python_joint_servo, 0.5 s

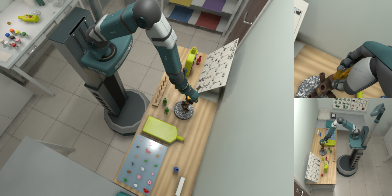R joints -1 47 115 -16 17, 587 31 258, -3 17 -98, 97 -22 -7, 20, tips 15 28 124, 21 63 125, 5 64 125. Torso joints 858. Base. Camera 550 -421 1163, -21 35 -91, 91 41 -6
arm.servo_j([-0.013, 0.825, 2.002, -0.280, 0.290])
arm.gripper.move(0.020)
arm.move_thumb(0.015, 0.028, 0.124)
arm.move_index(0.021, 0.063, 0.125)
arm.move_middle(0.005, 0.064, 0.125)
torso.move(0.858)
base.move(0.000, 0.000, 0.000)

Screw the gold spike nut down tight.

arm.servo_j([0.020, 1.006, 2.184, -1.057, 1.106])
arm.gripper.move(0.005)
arm.move_thumb(0.016, 0.041, 0.120)
arm.move_index(0.020, 0.056, 0.123)
arm.move_middle(0.005, 0.061, 0.124)
